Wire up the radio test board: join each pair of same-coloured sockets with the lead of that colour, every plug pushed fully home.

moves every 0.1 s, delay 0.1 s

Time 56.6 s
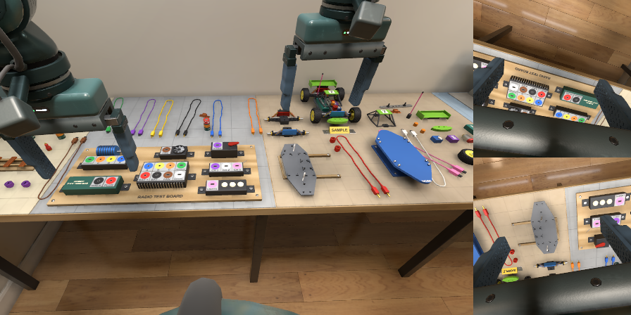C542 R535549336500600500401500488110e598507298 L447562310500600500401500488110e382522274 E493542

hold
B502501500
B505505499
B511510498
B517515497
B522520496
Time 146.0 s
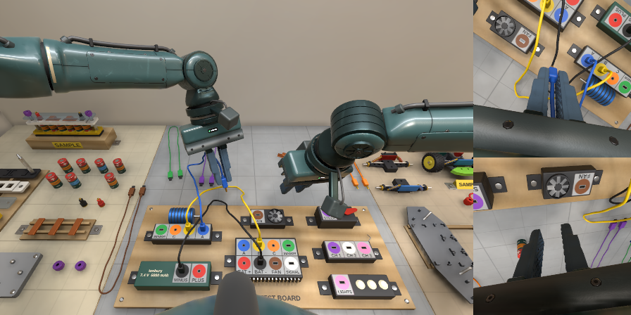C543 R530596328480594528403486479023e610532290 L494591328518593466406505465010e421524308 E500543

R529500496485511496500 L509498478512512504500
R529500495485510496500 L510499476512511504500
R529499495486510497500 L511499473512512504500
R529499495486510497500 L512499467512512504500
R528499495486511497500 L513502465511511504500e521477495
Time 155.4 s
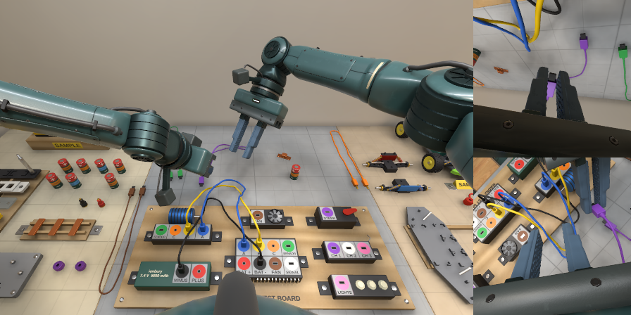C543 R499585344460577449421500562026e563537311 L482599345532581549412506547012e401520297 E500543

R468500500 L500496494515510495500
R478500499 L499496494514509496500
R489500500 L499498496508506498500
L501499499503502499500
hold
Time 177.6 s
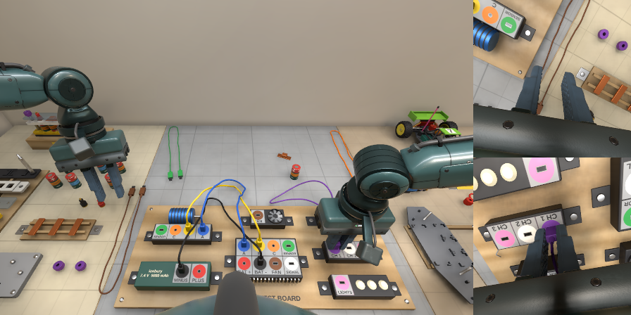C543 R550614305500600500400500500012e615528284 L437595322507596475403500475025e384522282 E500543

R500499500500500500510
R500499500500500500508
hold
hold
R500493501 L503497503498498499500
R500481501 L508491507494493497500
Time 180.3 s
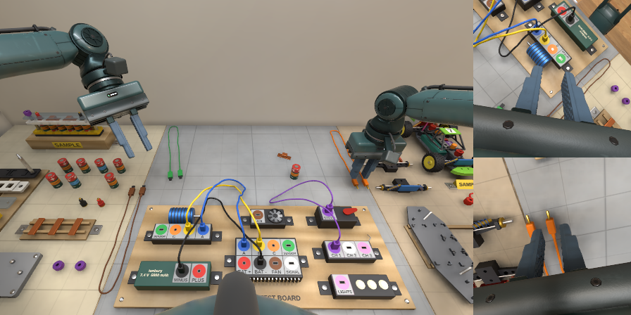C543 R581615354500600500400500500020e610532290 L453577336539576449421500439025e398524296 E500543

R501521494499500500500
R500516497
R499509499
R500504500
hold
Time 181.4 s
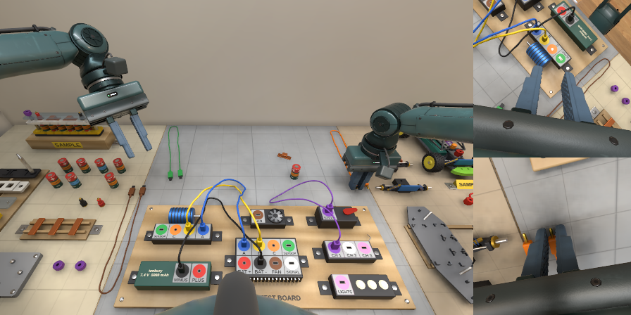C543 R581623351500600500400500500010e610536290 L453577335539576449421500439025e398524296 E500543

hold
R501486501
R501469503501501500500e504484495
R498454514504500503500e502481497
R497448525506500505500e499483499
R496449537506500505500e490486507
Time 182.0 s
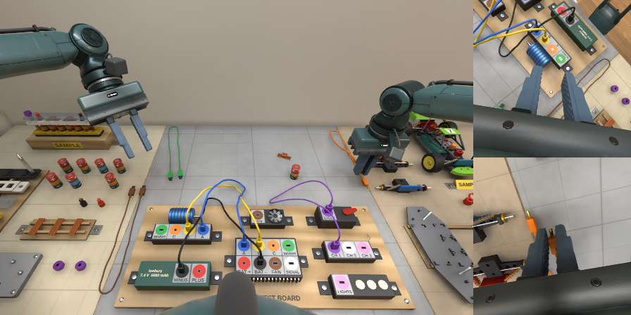C543 R581608356497600504400497501010e611531289 L453577336539576449421500439025e398524296 E500543

R495453546507500505500e481490516
R494455551508500506500e475493520
R494456551509500507500e471494521
R494451546511500508500
R496446535513499509500
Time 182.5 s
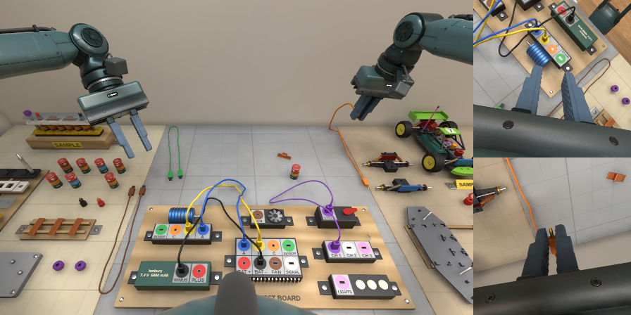C543 R579585379487598516401486500010e600526297 L453577335539576449421500439025e398524296 E500543

R500443509514497509500
R503443484515494508500
R506448465514493506500e549485452
R507456454512492504500e546492448
R508462449511492503500e541500447
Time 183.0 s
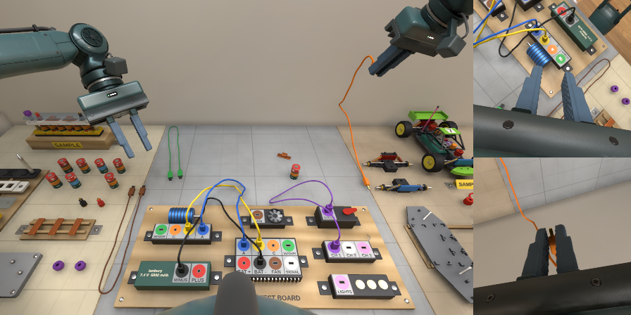C543 R579552377470586541405474485010e610519286 L453577335539576449421500439025e398524296 E500543

R509464446510491502500e535506448
R509464446510491501500e528509452
R510463447511491501500
R511459451512490500500
R512454459512488498500
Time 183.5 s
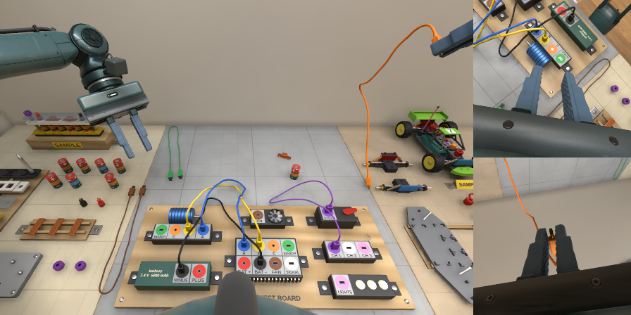C543 R584531348460575553410477464010e628522258 L453577335540576449421500439025e398524296 E500543

R513446474513488496500
R513438490514488495500
R506436502511489495500e489472514
R498437507508491495500
R487447508505495496500
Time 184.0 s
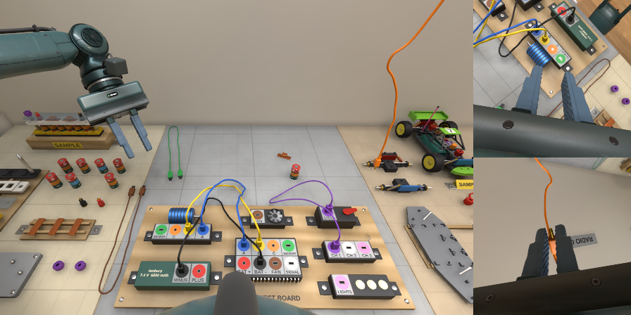C543 R589499339453565560419495442010e628518254 L453577335539576449421500439025e398524296 E500543

R478461508503498498500
R471480509
R465494510
R457500511e489489510
R451501512500500500500e486486511
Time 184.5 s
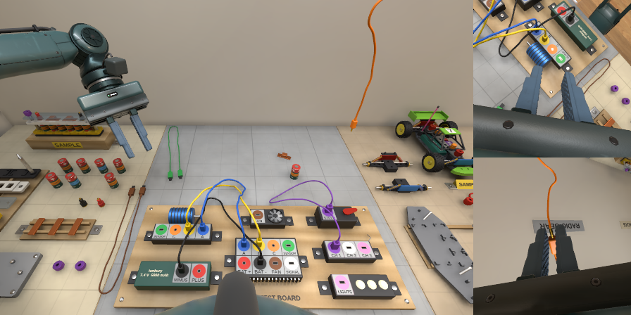C543 R575485344453564561421500439010e620505264 L453577335539576449421500439025e398524296 E500543

R444501512e482485516
R441501513e478484519
R443501514e476484519
R449500512
R456500510
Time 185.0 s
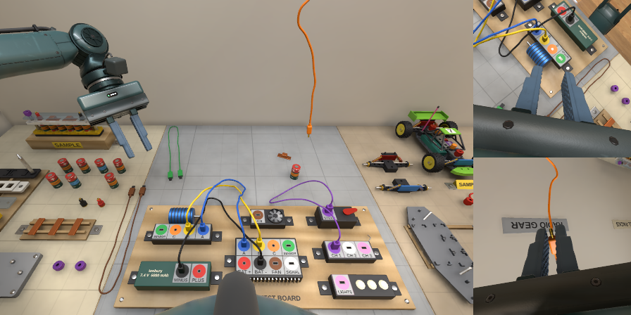C543 R544485352453565560421500439010e609497273 L453577335539576449421500439025e398524296 E500543

R462500509
R468500508
R473500506
R480500504e487493504
R487500503
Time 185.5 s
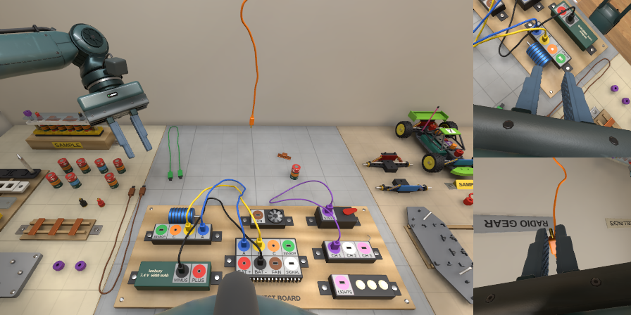C543 R525485356453565560421499439010e597492280 L453577335539576449421500439025e398524296 E500543

R494500501
R498500501
hold
hold
hold
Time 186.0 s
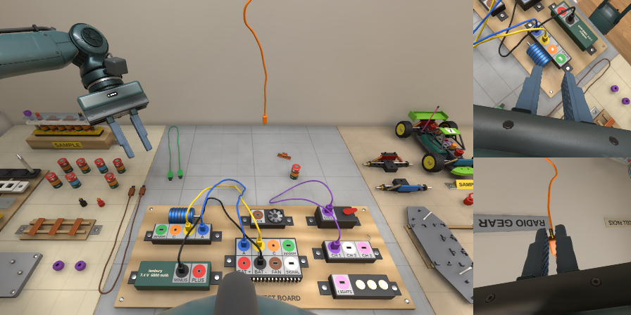C543 R523485357453564560421499439010e595491281 L453577335539576449421500439025e398524296 E500543

R501522500
R501544500
R501555501e522520498
R500557500e519518498
R497558498e517519500
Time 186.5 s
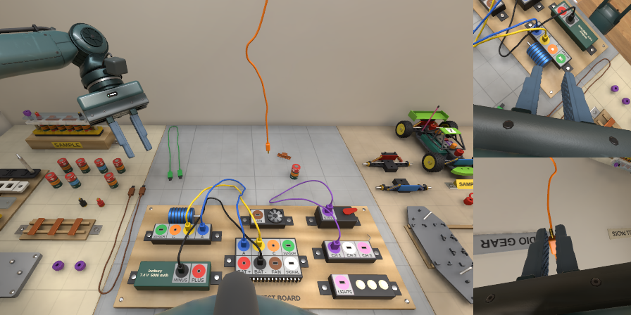C543 R523504357453564560421499439010e601496281 L453577335539576449421500439025e398524296 E500543

R496558498e513519502
R493558497e509517503
R488557495e504514506
R484555494e499512509
R481554493
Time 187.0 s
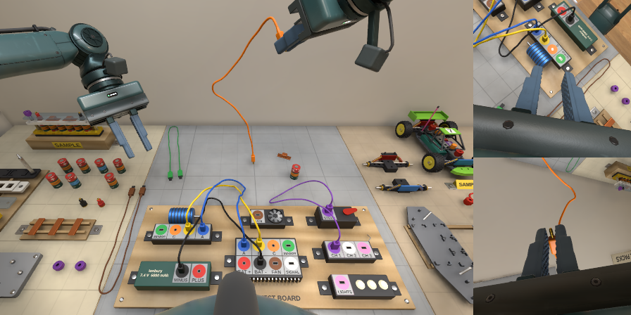C543 R519536355453564560421499439010e608506282 L453577335539576449421500439025e398524296 E500543

R479554492
R478553491 L502499501
R478552491501500500500 L512496507
R477552491e483521522 L523493514e522496513
R477553492 L532491520e533495518
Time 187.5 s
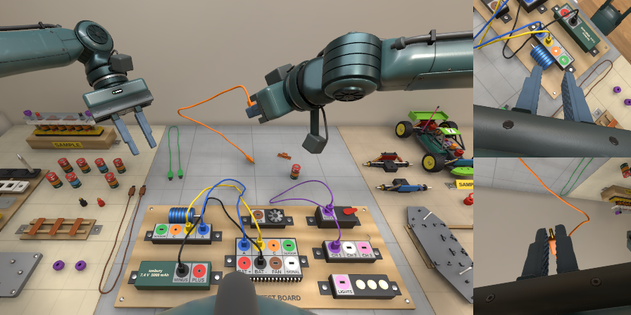C543 R507565351453564561421500439010e603515292 L456576338539576449421500439025e400524298 E500543

R477552492 L538489524
R479550492 L542489524
R481545493 L543492523
R484535494e484524511 L542502517
R489525495e487517507 L541513509
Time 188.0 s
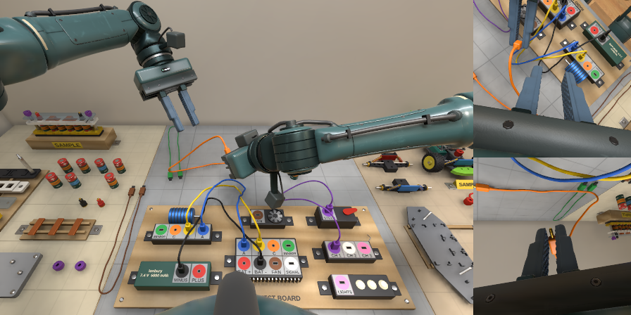C543 R495593346453564560421500439010e592533303 L478571350539576449421500439025e423525308 E500543

R495513498 L532524498
L523530490e498519502
R499499500 L513526489e491518501
L507519492
L504510495
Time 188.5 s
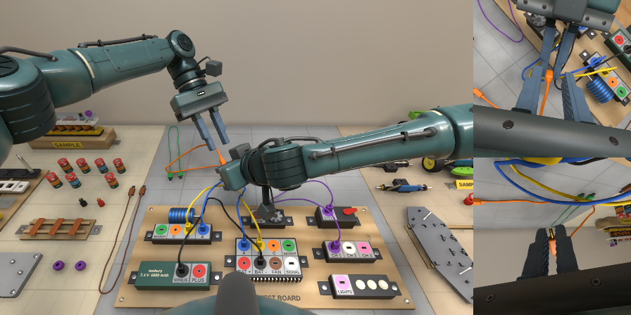C543 R493597345453564561421500439010e589537304 L492584347539576449421500439025e432533311 E500543

hold
hold
hold
L499510501
L498520501
L499521500
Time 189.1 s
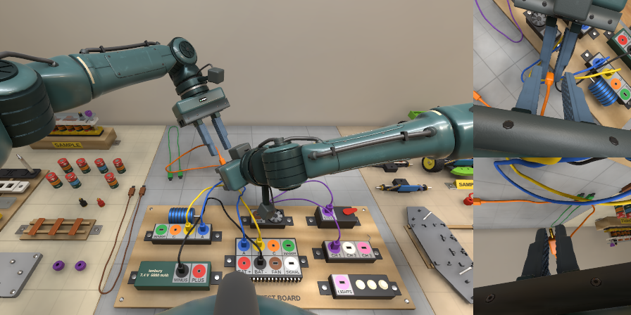C543 R493597345453564561421500439010e588537305 L492587346539576449421500439025e431535311 E500543

L501515498
L502508498
L501503499
hold
hold
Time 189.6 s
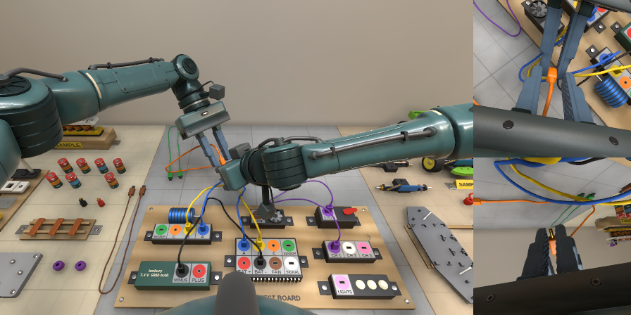C543 R493597345453564561421500439010e588537305 L493594346540576449421500439025e431539311 E500543

L500500500500500501475
hold
hold
hold
hold
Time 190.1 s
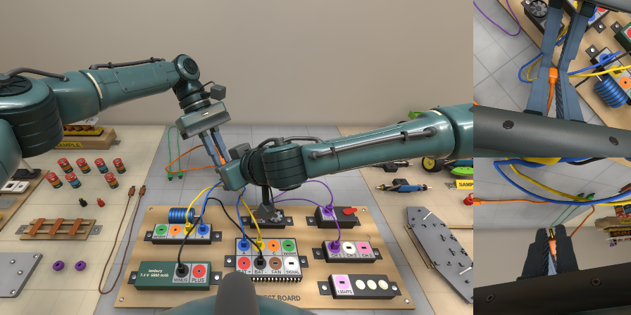C543 R493597345453564561421500439010e588537305 L493594346539577449421499439010e431539311 E500543

R501500500
hold
hold
R500500500500500500513
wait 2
R500500500
hold
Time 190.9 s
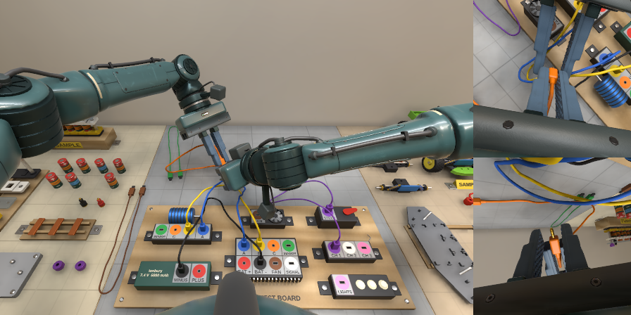C543 R493597345453564561421500439023e589537304 L493594346539577449421499439010e431539311 E500543

hold
R508497496499498498500
R515495493498494495500
R514496499497490491500
R511500509495488489500
R509501515495487489500
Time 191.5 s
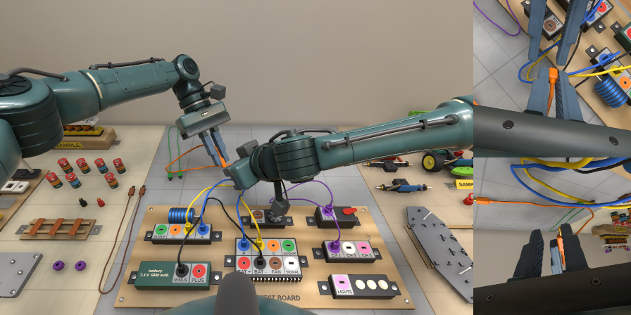C543 R497596344453569555427504432023e591531303 L493594346539577449421499439010e431539311 E500543

R509500516495487489496 L499499501
R508500517495487488500e483475501 L491496506502502500500
R507500518496487488500e487492503 L483494510505504501500
R507501517495487488500 L478495508508508503500
R507502516495487488500 L478498503511511504500
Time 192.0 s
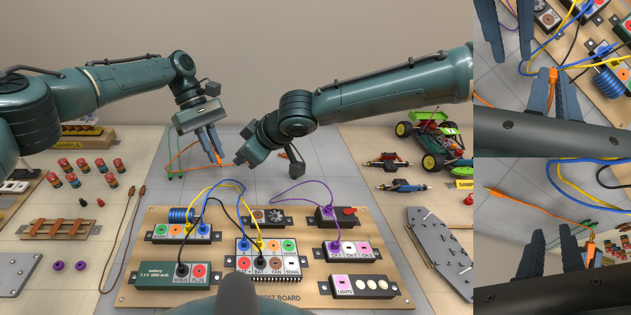C543 R502596352457582539444510417019e585517303 L490593347538578450420501441010e431538311 E500543

R507502516495486489500 L479500500512511504500
R507502516495486489500 L480501499512511504500e482484495
R508501516496486489500 L483502498512511505500
R508500517496486488500 L486502497512512505500
R508501517495487488500 L491502497511512504500
